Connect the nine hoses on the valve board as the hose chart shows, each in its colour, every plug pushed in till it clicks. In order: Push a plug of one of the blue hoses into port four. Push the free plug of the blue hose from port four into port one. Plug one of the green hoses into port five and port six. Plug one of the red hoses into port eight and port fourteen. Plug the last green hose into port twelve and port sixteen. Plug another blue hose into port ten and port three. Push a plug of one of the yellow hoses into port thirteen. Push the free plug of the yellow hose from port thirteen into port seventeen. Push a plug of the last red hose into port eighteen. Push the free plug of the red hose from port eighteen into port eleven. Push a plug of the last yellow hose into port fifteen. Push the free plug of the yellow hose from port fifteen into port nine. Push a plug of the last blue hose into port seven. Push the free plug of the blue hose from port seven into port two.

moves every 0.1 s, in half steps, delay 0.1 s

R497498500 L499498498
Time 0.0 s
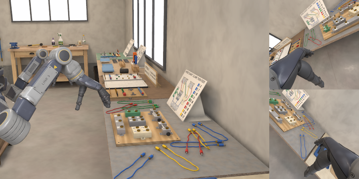C514 R456587535500600500592500539096t515488623i521606624m504606625r487607622l472604602e399586474 L380610728500600500408500461096t515512623i521394624m504394625r487393622l472396602e311617696

Lm500502500
R499500498 Li498500500m500519499r500511501l500502501
L497500500i496500500m500544485r500542494l502524507
Li495500500m502556462r502564467l506554496
Lm502543456r503553448l507562468
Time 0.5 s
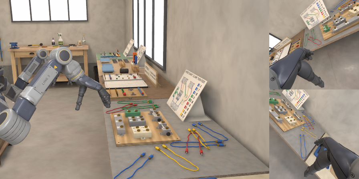C514 R457587535500600499592500539096t515488623i521606624m504606625r487607622l472604602e399586474 L380610728500600500408500461087t515512623i518395624m504426618r487421621l473409608e311617696

Li498500500m502519467r502525453l504539454
Ll501512464
Lm500501494r500500492l501500485
Lm500500496r500500497l501500497
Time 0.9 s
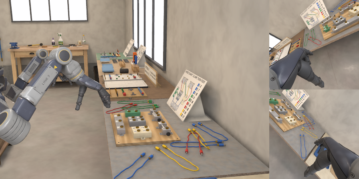C514 R457587535500600499592500539096t515488623i521606624m504606625r487607622l472604602e399586474 L380610728500600500408500461072t515512623i516395624m506456579r490460569l478461566e311617696

Rm500498500 Ll501500498
Ri498500500m500481499r500489501l500498501
Ri496500500m500456485r500458494l502476507 Ll500500498
Ri495500500m502444462r502436467l506446496 Ll500500498
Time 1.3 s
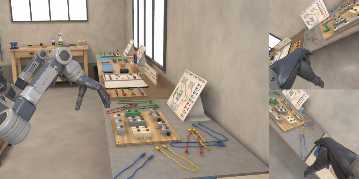C514 R457587535500600499592500539096t515488623i520606624m504595625r487600622l472603603e399586474 L380610728500600500408500461072t515512623i516395624m506456575r490460566l479461562e311617696

Rm502457456r503448447l507438468
Ri498500500m502481467r502475453l504461454
Rr501496475l501488464
Rm500499493l501500483
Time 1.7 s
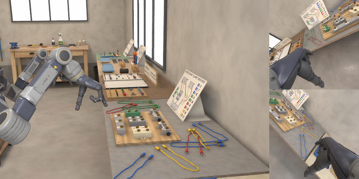C514 R457587535500600499592500539072t515488623i516604624m506544580r490540571l478538570e399586474 L380610728500600500408500461072t515512623i516395624m506456575r490460566l478461560e311617696

Rt500501500i499499500m500500496r500500497l501500495 Lt500499500i500501500
R498508504502498499500t500509501i499491501l501500496 L499508498503496500500t500491501i499509501
R498526511500492497500t500512501i500489501l500500498 L498522497510492503500t500489501i499511501
R502552523502486496500t500515501i500485501 L496546495518482507500t500485501i500516501
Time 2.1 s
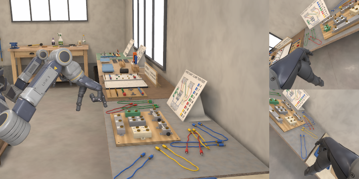C514 R457589536500600500591500541064t515493624i515599625m506544575r490540566l479539560e399587474 L380612728499600502409500459064t515507624i515400625m506456575r490460566l478461560e311617696

R505578534504480495500t500513500i500487500 L498572494527472513500t500487500i500514500
R508594541504476492500t500513500i500487500e487578509 L498594494532466516500t500487500i500513500
R509602546504476492500t500514500i500488500e482580513 L498604494533462518500t500487500i500512500
R507606547505476494500t500513500i500488500e480580517 L498608494533462521500t500487500i500513500
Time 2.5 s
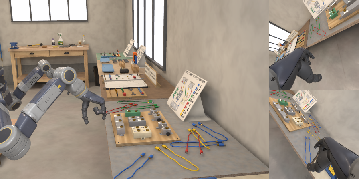C514 R459607544505600502584495555039t515509624i515583625m506544575r490540566l478539560e398600476 L379629728487597520420502440039t515491624i515417625m506456575r490460566l478461560e308628689

R505606548505476494500t500511500i500488500e478578521 L500610493532464524500t500489500i500512500
R506604545505478494500t500509500i500489500e476574525 L499610496529464526500t500491500i500510500
R508598544505478494500t500508500i500495500e476568528 L499610498527462527500t500492500i500504500
R506580535505482494500t500502500i500496500e479552523 L499606498526464528500t500502500
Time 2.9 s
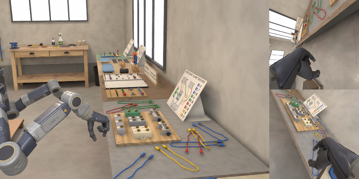C514 R461631555508599507572489568019t515523624i515569625m506544575r490540566l478539560e393617481 L379653727462586534439504421020t515478624i515431625m506456575r490460566l478461560e310639679

R502554523504488495500t500503500 L499600498523466528500t501492498i501511497m500500498r500499498l501500498
R499530513t500503499i500494499m500500499 L499580498515474521500t500497500i500502500m500500499r500499500l500500499
Rt501514497i502485496m500500497r500500498l501500498 L497554500509484513500t501489498i501509498m500500499r500500499
R497500500500500500500t500505499i500495499m500500499r500500499l501500500 L496528501505492506500t502479494i503517494m500500497r500500497l500500498
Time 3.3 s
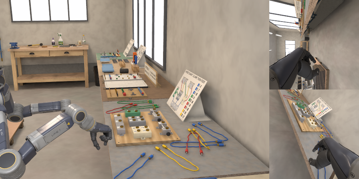C514 R462642560510599510566486574013t515527624i515565625m506544574r490540566l478539560e390626484 L378673727440572534457507410011t516473624i516436624m506456573r490459565l479461559e319641675

Rt499498501i499505501m500500501r500501500 Lt500497500i500503500m500500501r500501500l501500500
Rt499493502l500500501 L497500500t499507502i498491502r500500501l501500501
Ri499506501r500500501 Li497486504
Ll500500501
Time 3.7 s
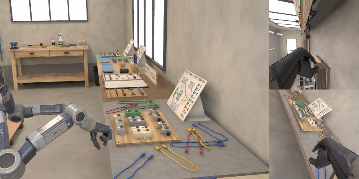C514 R461641559510599510566486574012t515528624i515566625m506544574r490540566l479539560e390626484 L378675727438570534459508409006t516468623i516438624m506456574r490460565l479461559e321642675

hold
hold
R496496498 L497498500
hold
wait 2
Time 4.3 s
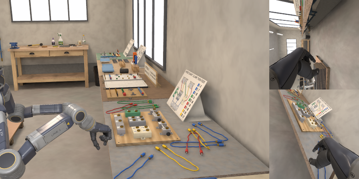C514 R461641559510599510566486573013t515527625i515566625m506544574r490540566l479539560e390626484 L378675727438570534459508409013t515473624i515434625m506456574r490460566l479461560e320642675

R498496501 L499496498e502492506
R498486501e503486500 L499486498e502482506
R499474498e501474502 L497474500e501472502
R497462500e501464502 L497464500e502462499
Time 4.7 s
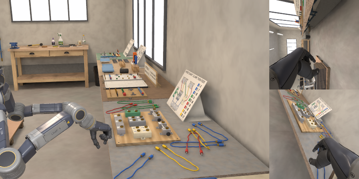C514 R461639559510599510566486574013t515527625i515566625m506544574r490540566l479539560e390624484 L378673727438570534459508409013t515473624i515434625m506456574r490460566l479461560e320640676

R497454500e503456500 L497454500e503456500
R497446500e507450500 L499444498e502454503
R497448500e507452500 L500446500e502456503
R497454500e503458500 L500456500e503458500
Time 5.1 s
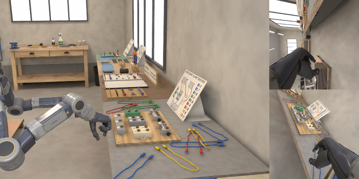C514 R461628559510599510566486573013t515527625i515566625m506544574r490540566l479539560e390615484 L378662726438571534459508409013t515473624i515434625m506456574r490460566l479461560e320631676

R497458500e501460502 L497460500e503458500
R499458498e501458502 L497460500e503458500
R499458498e503458500 L497458500e503458500
R497462500e501460502 L499462498e503460500
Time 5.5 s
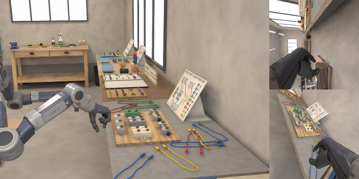C514 R461619559510599510566486574013t515527625i515566625m506544574r490540566l479539560e390605484 L378653727438570534459508409013t515473624i515434625m506456574r490460566l479461560e320622676

R498462501e501462502 L497462500e503460500
R498458501e503460500 L497458500e503460500
R497458500e503460500 L497458500e503460500
R497460500e501460502 L499460498e503460500
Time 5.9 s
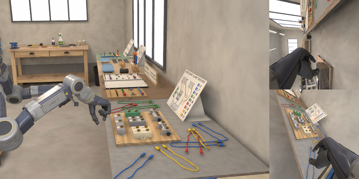C514 R462611559510599510566486573013t515527625i515566625m506544574r490540566l479539560e391597484 L378645727438570534459508409013t515473624i515434625m506456574r490460566l479461560e320613676

R499460498e501460502 L497462500e503458500
R497460500e501460502 L497460500e503458500
R497464500e498462501 L497464500e503460500
R497474500e497468502 L499474498e503462498
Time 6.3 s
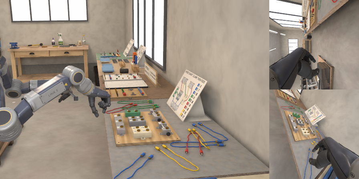C514 R461602559510599510566486574013t515527625i515566625m506544574r490540566l479539560e390588484 L377635727438570534459508409013t515473624i515434625m506456574r490460566l479461560e320604676

R499486498e497482502 L499486498e503478498
hold
hold
hold
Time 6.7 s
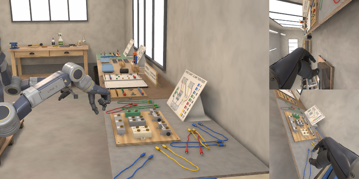C514 R461599559510599510566486573013t515527625i515566625m506544574r490540566l479539560e390583484 L378633726438571534459508409013t515473624i515434625m506456574r490460566l479461560e320599675

hold
hold
B502500499
B506501496
B511502492
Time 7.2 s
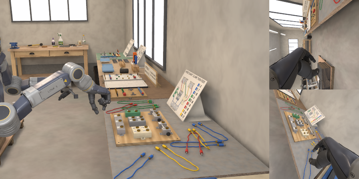C514 R462599559510599510566486573013t515527625i515566625m506544574r490540566l479539560e390583484 L378633726438571534459508409013t515473624i515434625m506456574r490460566l479461560e321599675

R501500502 B517502488
B522502484
B528503480
B533504476
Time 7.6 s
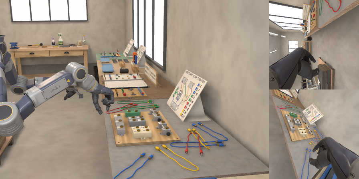C514 R467599558510599510569486571013t515527625i515566625m506544574r490540566l479539560e393583485 L389633728439571536456508411013t515473624i515434625m506456574r490460566l479461560e331599679

B537504473
L498500501 B541505471
B545505468
B548505465
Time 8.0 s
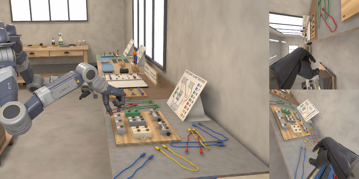C514 R480599553511599509575486565013t515527625i515566625m506544574r490540566l479539560e400583487 L416633729442571541449508414013t515473624i515434625m506456574r490460566l479461560e353599685

B551505463
B554505461
B556505460
B557506459
